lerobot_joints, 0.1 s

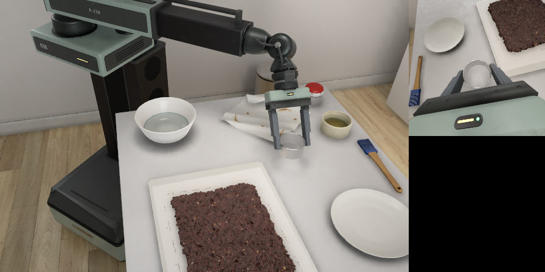R joints -93 255 -31 -67 56, 126 881 982, 45 42 -79, 68 -73 0, 71. Torso joints 684. Camera 885 1084 1633, -65 -41 -64, -53 85 0
{"j1.pos": -93.0, "j2.pos": 254.9, "j3.pos": -31.2, "j4.pos": -66.7, "j5.pos": 56.5, "grip.pos": 65, "t1.pos": 683.5}

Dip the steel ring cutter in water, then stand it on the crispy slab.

{"j1.pos": -92.8, "j2.pos": 257.4, "j3.pos": -30.2, "j4.pos": -67.2, "j5.pos": 55.9, "grip.pos": 60, "t1.pos": 711.3}
